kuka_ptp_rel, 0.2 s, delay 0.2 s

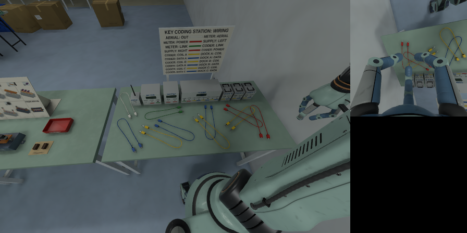R joints 60 7 107 -2 59 -101, 203 -390 367, -5 -12 -99, 74 66 -12, 30, tips 0 -23 147, 20 11 146, -19 11 147. Torso joints 307. Base. Head -11 56. Camera 39 196 767, 54 -11 -83, -19 -98 0

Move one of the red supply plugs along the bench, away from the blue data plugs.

PTP_REL {A1 -1.96, A2 4.30, A3 -5.75, A4 1.80, A5 4.84, A6 5.15}
GRIP(29.8)
